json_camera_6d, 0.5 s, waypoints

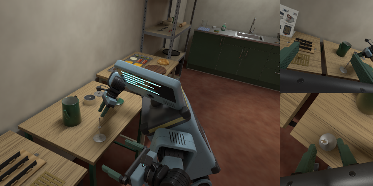R -227 116 1176, -51 82 26, -40 -49 77, 44. L -73 207 658, -83 -25 50, 55 -51 66, 110. Base. Camera 1699, 9 -86 -50
{"right": {"position": [-0.227, 0.116, 1.176], "rotation": [-0.763, -0.290, -0.577, -0.400, -0.490, 0.775], "gripper": 0.044}, "left": {"position": [-0.073, 0.207, 0.658], "rotation": [-0.091, -0.825, -0.557, 0.549, -0.508, 0.664], "gripper": 0.110}, "base": [0.000, 0.000, 0.000]}

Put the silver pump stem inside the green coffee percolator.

{"right": {"position": [-0.247, 0.168, 1.184], "rotation": [-0.764, -0.291, -0.576, -0.398, -0.490, 0.775], "gripper": 0.044}, "left": {"position": [-0.074, 0.208, 0.658], "rotation": [-0.091, -0.825, -0.557, 0.549, -0.509, 0.664], "gripper": 0.110}, "base": [0.000, 0.000, 0.000]}
